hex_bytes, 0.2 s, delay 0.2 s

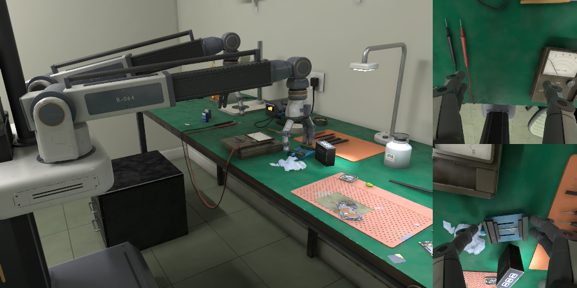R 253 373 1008, 4 100 -6, 78 1 62, 89, tips 0 -55 146, 12 50 147, -12 50 147. L 47 299 1222, 0 100 0, 48 0 -88, 126, tips 0 75 145, 12 -74 147, -12 -74 147. Camera 409, -1 34 94, 100 4 0

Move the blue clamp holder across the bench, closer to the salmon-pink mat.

7FD7FF8248008008007CF80084280080087680080087A7FF800800800800800800000800800800800800800800800800
